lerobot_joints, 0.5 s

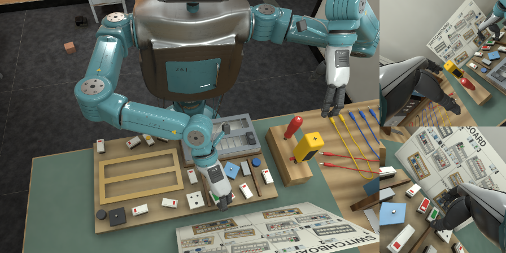R joints 109 13 -94 83 66 -66 58, 610 24 91, 0 0 -100, 94 33 0, 54, tips 15 12 125, 21 81 126, 4 81 125. L joints 104 66 -40 123 87 -112 51, 431 309 279, 0 0 -100, -100 0 0, 96, tips 15 12 123, 21 -106 124, 4 -106 125. Torso joints 208. Camera 842 -78 854, -51 5 -86, 9 100 0
{"right_j1.pos": 109.4, "right_j2.pos": 12.7, "right_j3.pos": -93.7, "right_j4.pos": 83.5, "right_j5.pos": 66.2, "right_j6.pos": -66.3, "right_j7.pos": 57.9, "right_grip.pos": 56, "right_thumb_x.pos": 15.1, "right_thumb_y.pos": 12.2, "right_thumb_z.pos": 124.7, "right_index_x.pos": 21.0, "right_index_y.pos": 81.3, "right_index_z.pos": 125.7, "right_middle_x.pos": 4.0, "right_middle_y.pos": 81.1, "right_middle_z.pos": 125.1, "left_j1.pos": 104.3, "left_j2.pos": 65.5, "left_j3.pos": -40.3, "left_j4.pos": 123.1, "left_j5.pos": 87.1, "left_j6.pos": -111.6, "left_j7.pos": 50.9, "left_grip.pos": 100, "left_thumb_x.pos": 15.2, "left_thumb_y.pos": 12.0, "left_thumb_z.pos": 123.1, "left_index_x.pos": 21.2, "left_index_y.pos": -105.7, "left_index_z.pos": 124.2, "left_middle_x.pos": 4.1, "left_middle_y.pos": -106.2, "left_middle_z.pos": 125.3, "t1.pos": 208.2}

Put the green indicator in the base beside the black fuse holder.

{"right_j1.pos": 106.1, "right_j2.pos": 12.5, "right_j3.pos": -95.1, "right_j4.pos": 83.5, "right_j5.pos": 62.7, "right_j6.pos": -64.3, "right_j7.pos": 59.5, "right_grip.pos": 52, "right_thumb_x.pos": 15.1, "right_thumb_y.pos": 16.2, "right_thumb_z.pos": 124.7, "right_index_x.pos": 21.0, "right_index_y.pos": 78.3, "right_index_z.pos": 125.7, "right_middle_x.pos": 4.0, "right_middle_y.pos": 78.1, "right_middle_z.pos": 125.1, "left_j1.pos": 104.3, "left_j2.pos": 65.5, "left_j3.pos": -40.3, "left_j4.pos": 123.1, "left_j5.pos": 87.1, "left_j6.pos": -111.6, "left_j7.pos": 50.9, "left_grip.pos": 100, "left_thumb_x.pos": 15.2, "left_thumb_y.pos": 12.0, "left_thumb_z.pos": 123.1, "left_index_x.pos": 21.2, "left_index_y.pos": -105.7, "left_index_z.pos": 124.2, "left_middle_x.pos": 4.1, "left_middle_y.pos": -106.2, "left_middle_z.pos": 125.3, "t1.pos": 208.2}
